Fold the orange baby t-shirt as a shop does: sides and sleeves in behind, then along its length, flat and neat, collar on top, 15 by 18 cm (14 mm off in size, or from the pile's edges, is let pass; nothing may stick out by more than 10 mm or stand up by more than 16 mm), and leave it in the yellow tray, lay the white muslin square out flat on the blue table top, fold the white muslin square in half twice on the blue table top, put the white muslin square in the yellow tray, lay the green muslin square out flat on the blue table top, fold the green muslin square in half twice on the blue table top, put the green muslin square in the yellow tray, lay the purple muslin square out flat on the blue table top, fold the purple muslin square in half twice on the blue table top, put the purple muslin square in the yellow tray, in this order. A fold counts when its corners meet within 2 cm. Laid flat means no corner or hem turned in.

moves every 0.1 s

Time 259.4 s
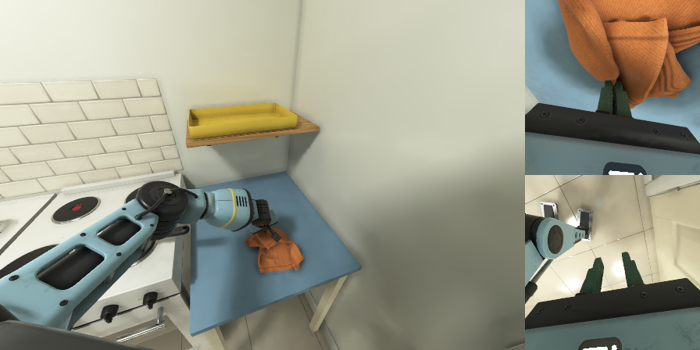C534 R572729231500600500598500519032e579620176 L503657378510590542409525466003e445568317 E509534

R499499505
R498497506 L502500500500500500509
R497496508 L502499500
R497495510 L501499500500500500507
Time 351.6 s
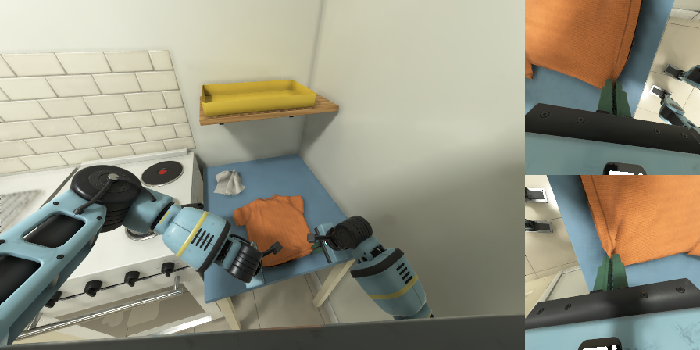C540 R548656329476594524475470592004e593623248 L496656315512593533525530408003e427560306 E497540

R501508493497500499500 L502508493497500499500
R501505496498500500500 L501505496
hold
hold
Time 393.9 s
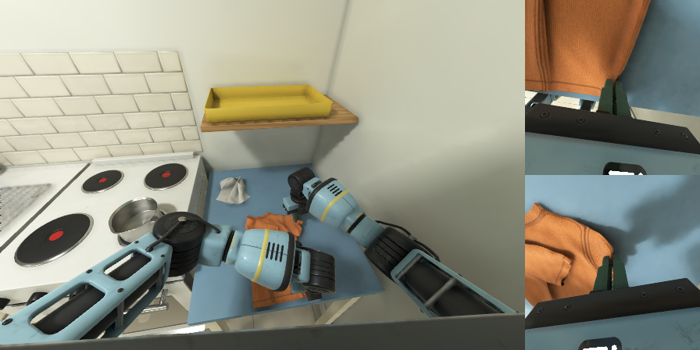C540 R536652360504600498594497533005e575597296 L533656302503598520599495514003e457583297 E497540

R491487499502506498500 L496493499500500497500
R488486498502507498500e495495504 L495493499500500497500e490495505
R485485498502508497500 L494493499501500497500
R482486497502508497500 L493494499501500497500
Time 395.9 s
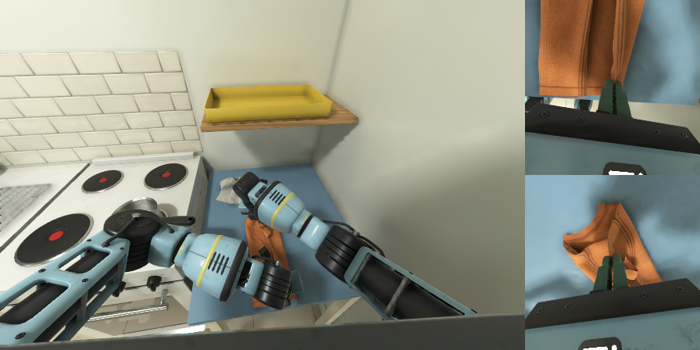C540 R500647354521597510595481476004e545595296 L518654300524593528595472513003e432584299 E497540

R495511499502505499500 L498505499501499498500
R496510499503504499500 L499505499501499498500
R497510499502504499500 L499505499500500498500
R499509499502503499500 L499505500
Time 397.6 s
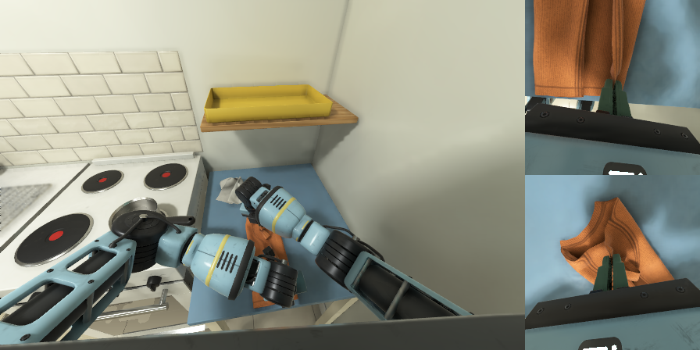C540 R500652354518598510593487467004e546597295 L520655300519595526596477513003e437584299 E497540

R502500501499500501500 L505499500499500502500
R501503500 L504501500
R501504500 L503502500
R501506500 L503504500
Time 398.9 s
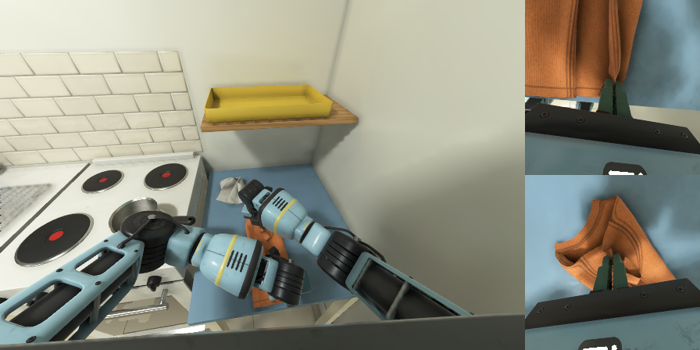C540 R501655355517598509594487467004e546598295 L522657300517595525597479514003e440585299 E497540

Re507493507
Re507492508
Re506492507
L500500500
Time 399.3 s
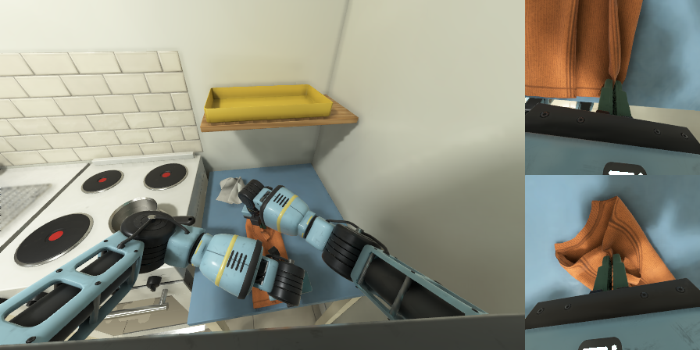C540 R501655355517598510594487467004e549595297 L522657300517595525597479514003e440585299 E497540

hold
hold
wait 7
R500500500500500501500
R500501500499500502500 L500501500501500502500
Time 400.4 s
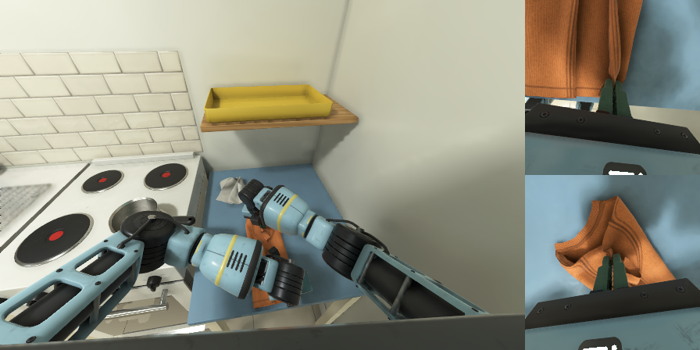C540 R501655354517598509594487467004e549594298 L522657300517595525597479514003e440585299 E497540

R500503501499500504500 L500502500502500504500
R500504501498499506500 L501502500503500506500
R501505500497499507500 L501503500504500507500
R500505500496499508500 L501503500504500507500
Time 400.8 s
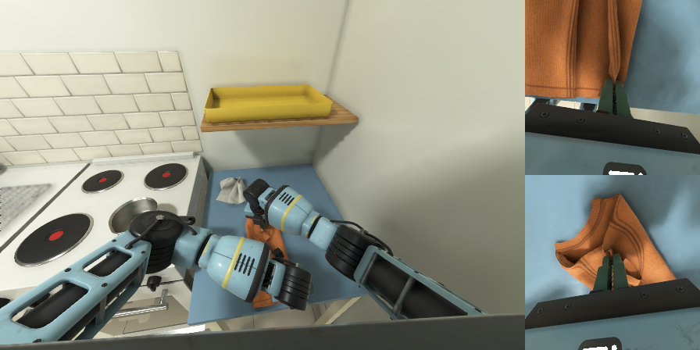C540 R501657355510599507595493468004e551596297 L523658300511595528598485513003e445584299 E497540

R500505501497499508500 L500503500503499507500
R501504501497499507500 L500503500503499506500
R501504500498499505500 L500503500502500504500
R500502500499499503500 L500502500501500502500
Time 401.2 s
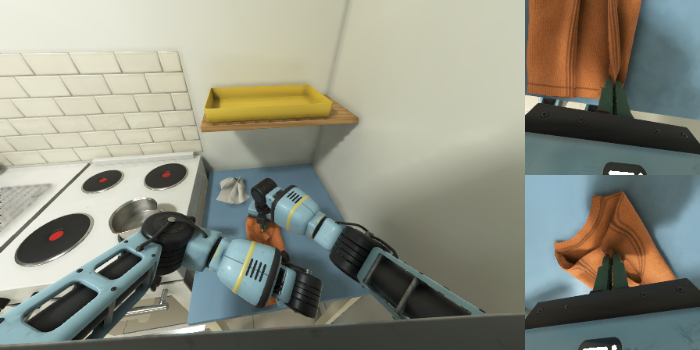C540 R501659355499600502595502470004e554597297 L523659300501594533599494513003e450584298 E497540

hold
R500501500
hold
R500501500500501500505 L500502500500500500510
R498501501 L499502500500500500505
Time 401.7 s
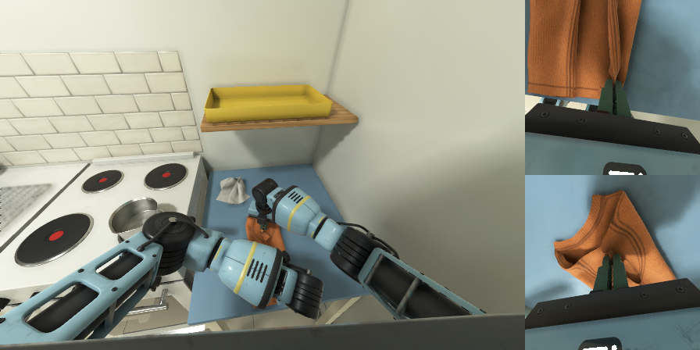C540 R501659355497600502595503470009e554597297 L523659300501594533599495513008e451584298 E497540

R497501501500500500507 L497502500500500500505
R496501501 L496502500
R496501501500500499506 L496502500500500500505
R496501501 L496501500
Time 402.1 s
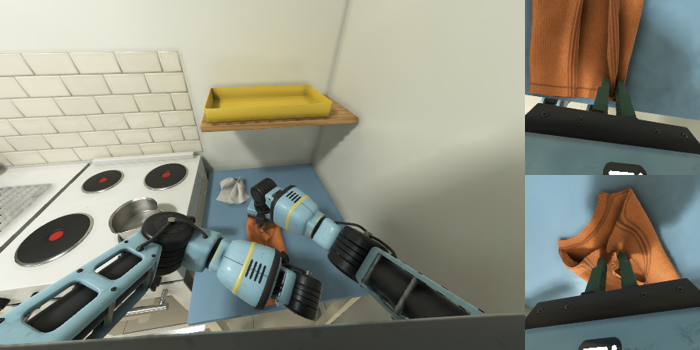C540 R500659355498600501595503470022e552596297 L522659300501594534599494513012e450585298 E497540

R497501501500500500504 L496501500499500500508
R497500501 L496502500
R498500501 L497501500
R498498501 L498500500
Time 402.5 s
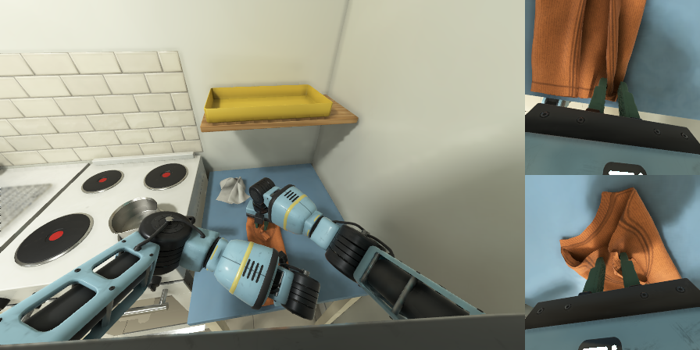C540 R499659355498600501595503470026e551596297 L521659300501594533599495513020e449584298 E497540

R499496501 L499498501
R499493500 L500496501e502495502
R500491500 L500494500
R502490500500499500500 L501493499500500500500
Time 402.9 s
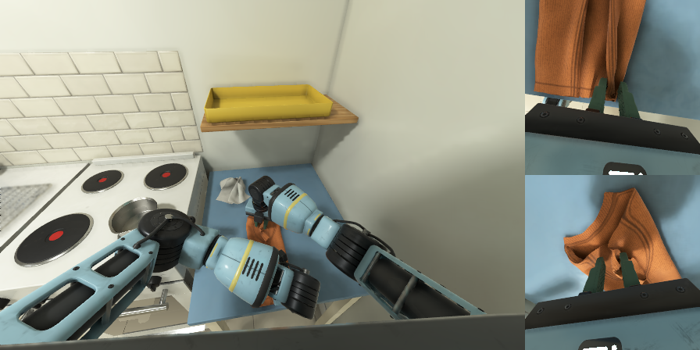C540 R499656355498600501595503470026e552595298 L520657300501594533599495513020e449583299 E497540

R505490500500497500500 L501493500
R508489500501494500500 L502494499
R511489499501492499497 L503494499
R514489498501490499500 L504493498
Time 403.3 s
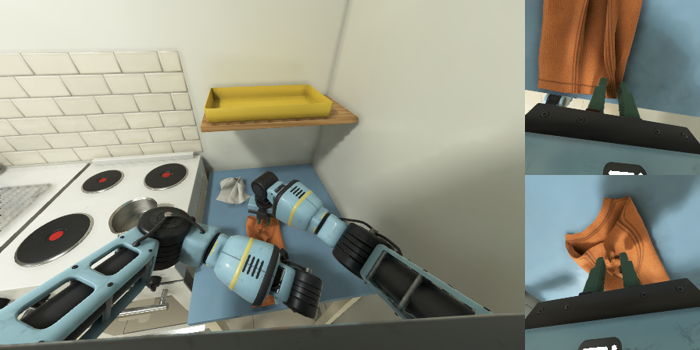C540 R501652355498600502597503476025e557595298 L521655299501594533599495513020e449582299 E497540

R515489498500489499497e519497503 L504493498
R516489499500489499500 L503494498
R514490499501490499500 L503495499
R509495498500493499500 L502497499
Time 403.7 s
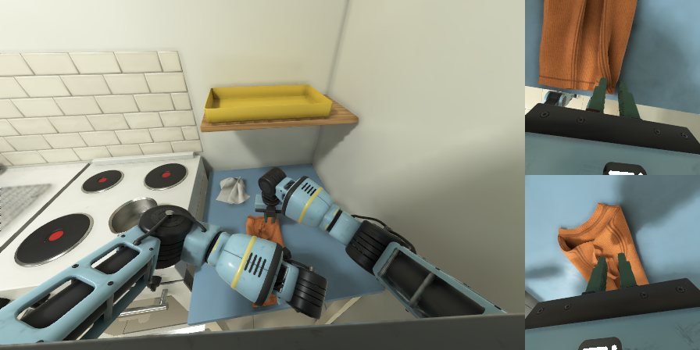C540 R508646355499600504600501494020e564594299 L523651299501594533599495513020e450581299 E497540

R503499499
R500500500500500500500
hold
hold
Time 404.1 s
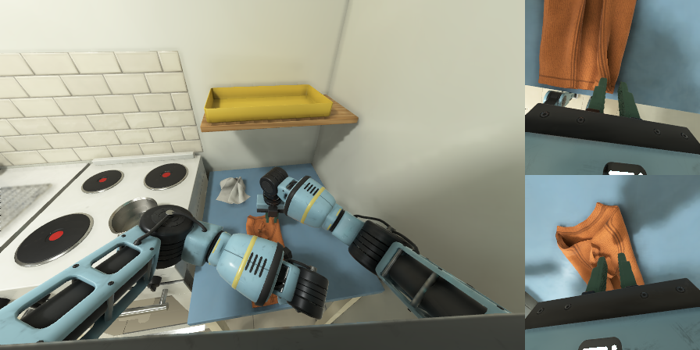C540 R509646354499600504600501496020e565594299 L523651299501594533599495513020e451581299 E497540

R502500500500496500497 L501500499499500501496
R503500500500491501494 L503500498498500502491
R503501500500487501500 L504501498498500503500
R503502499500484501496 L504502497498500504497
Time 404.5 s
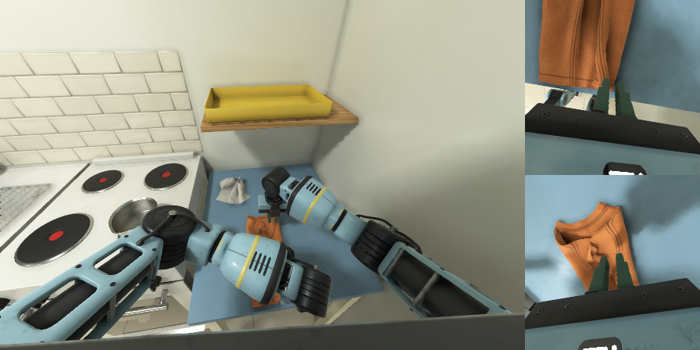C540 R510646354498600503600502508014e567594299 L524651298498595531599498513011e453581299 E497540

R503502499500483501500 L503502497497500504500
R504503499499483501500 L503502497497500504500
R503504499499484501500 L503503498498500503500
R502505499500486501500 L502504499499500502500
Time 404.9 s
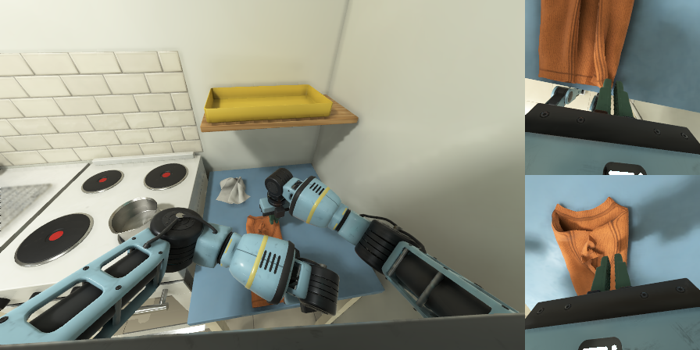C540 R511647354496600502595503532009e569594299 L525652297493596528599504514006e457581298 E497540

R501507499500488501500 L501505499
R501508499500491500503 L500506500500500500503
R501509499500494500503 L499508500500500500503
R500510500500496500495 L499509500
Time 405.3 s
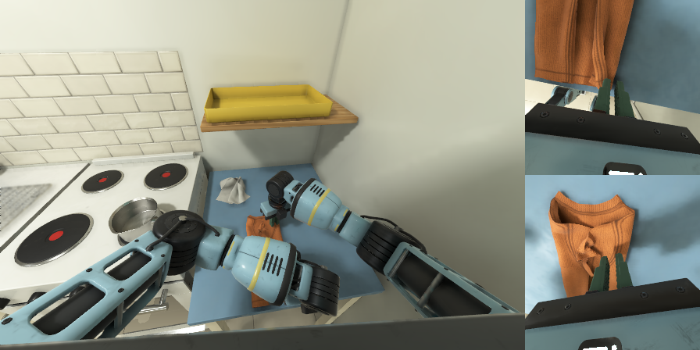C540 R512650353495600501589504545012e570594299 L525655297492596527599505513009e457583297 E497540

R500514500 L499509499e501501499
R499517499 L499508500
R498518499 L499507500
R498516500 L499507499500500500503
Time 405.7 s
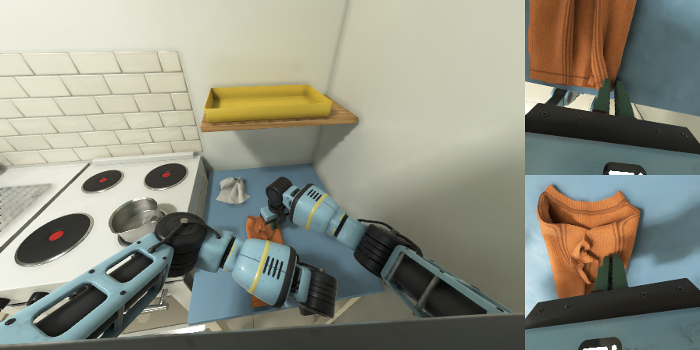C540 R511657353495600501588504547004e568596298 L525658297492596527599505514009e458584297 E497540

R499510500 L499504500500500500503
L499502500500500500495
hold
hold
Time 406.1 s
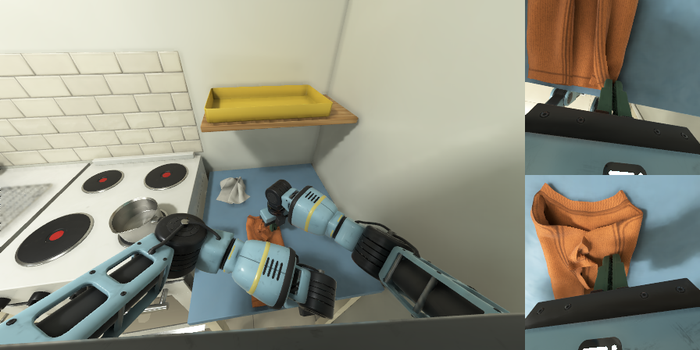C540 R511659354495600501588504547004e567597298 L525659297492596527599505514004e458584297 E497540

hold
hold
R498502499500500500509 L499502501500500500505
R496502498500500500517 L498502500500500500509
R496502498 L497502500
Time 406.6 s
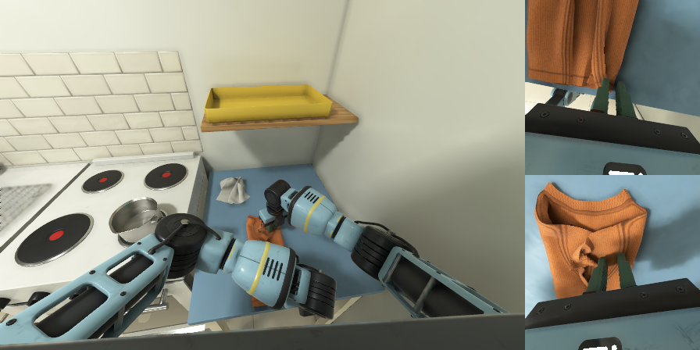C540 R510659353495600501588504547020e566597298 L525659297492596527599505514013e457584297 E497540

R497502498500500500510 L496502500500500500506
R495502497 L496502501
R496502497500500500511 L496501501499500500505
R495502496 L496501500
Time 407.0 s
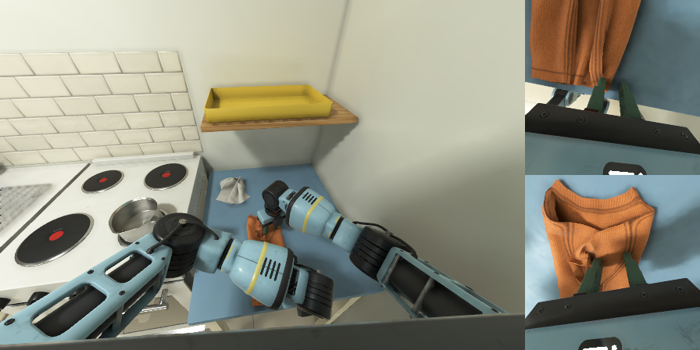C540 R509659352495600502588504547036e566597297 L524659296492596527599505513023e456584297 E497540

R496502497499500500511 L496501500500500500506
R494502496 L496501500
R496502497500501500510 L496501500500500500506
R494502496 L496501500
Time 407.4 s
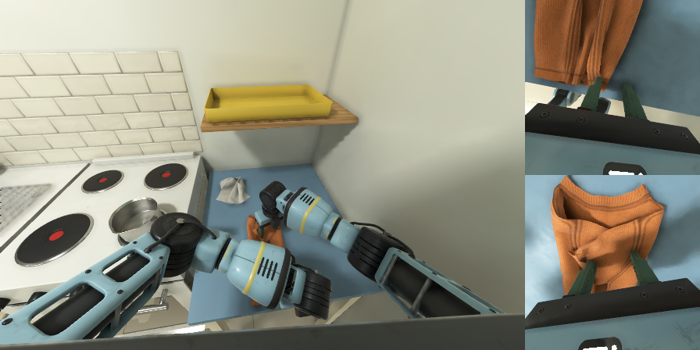C540 R506659351495600501588504547058e564597297 L522659296492596527599505513034e455584297 E497540

R495503497500500500511 L496501500500500500505
R494502497 L496501500
R496502497499500500510 L496501500500500500505
R495502497499500501500 L496501500
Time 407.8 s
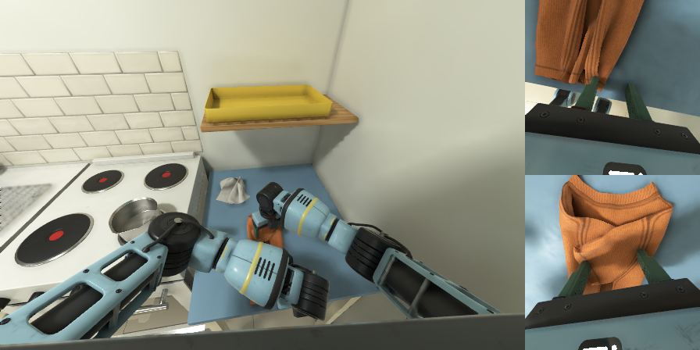C540 R504659350495600501588503547081e563598297 L521659296491596527599505513044e454584297 E497540

R496502497500500501509 L496501500500500500505
R495502497 L497501500
R496503497499500500508 L497500500500500500505
R495502497 L497500500
